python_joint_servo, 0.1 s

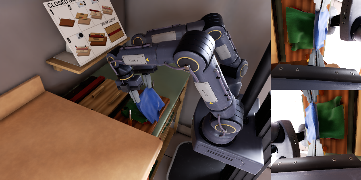R joints -60 60 -49 68 39 91 -71, 423 112 145, -34 17 -93, 94 -2 -35, 2. L joints 6 28 9 86 -17 88 -80, 427 238 145, -35 -9 -93, -94 2 35, 2. Torso joints 438. Base. Camera 161 797 680, 35 -71 -61, -89 -45 1
right.servo_j([-1.039, 1.055, -0.850, 1.178, 0.683, 1.593, -1.237])
right.gripper.move(0.002)
left.servo_j([0.097, 0.486, 0.158, 1.502, -0.297, 1.540, -1.394])
left.gripper.move(0.002)
torso.move(0.438)
base.move(0.000, 0.000, 0.000)

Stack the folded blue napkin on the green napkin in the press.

right.servo_j([-1.019, 1.067, -0.844, 1.152, 0.684, 1.606, -1.235])
left.servo_j([0.095, 0.504, 0.157, 1.478, -0.302, 1.551, -1.395])
